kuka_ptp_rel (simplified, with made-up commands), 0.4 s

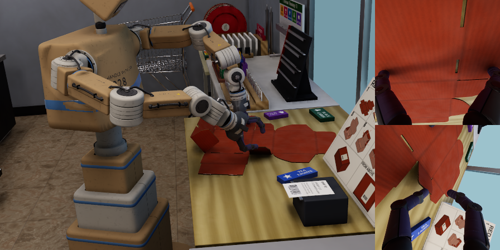R joints 80 34 -85 79 -34 1 76, 590 -109 80, 48 64 -61, 36 49 80, 38, tips 0 -27 146, 0 28 147. L joints 98 2 -115 62 -66 8 65, 509 127 -3, 16 0 -99, -4 100 0, 126, tips 0 101 127, 0 -101 129. Torso joints 426. Base. Camera 806 -1561 669, -28 90 -34, 96 27 -7

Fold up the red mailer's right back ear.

R: PTP_REL {A1 -2.53, A2 1.45, A3 -1.29, A4 -2.67, A5 2.91, A6 2.89, A7 -3.42}
R: GRIP(38.7)
R: SET_thumb({thumb_x 0.0, thumb_y -2.4, thumb_z 0.1})
L: PTP_REL {A1 0.08, A2 0.04, A3 0.05, A4 0.09, A5 -0.05, A6 0.00, A7 0.03}
L: SET_index({index_x 0.0, index_y -1.1, index_z -0.7})
